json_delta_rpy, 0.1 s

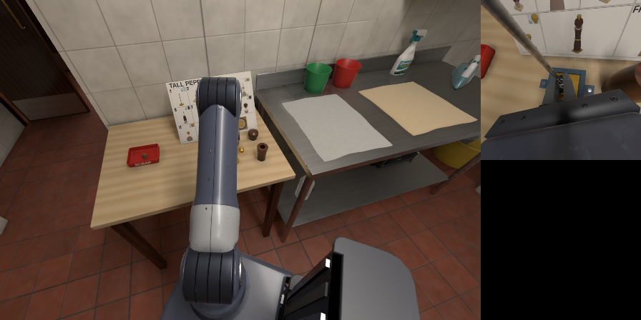R 354 -550 56, 61 -36 -70, -50 -87 1, 11. Camera -32 79 745, 23 -62 -75, -93 -35 0

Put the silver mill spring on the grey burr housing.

{"arm": {"position": {"x": -0.1, "y": -0.1, "z": -0.5}, "grip": 0.26}}
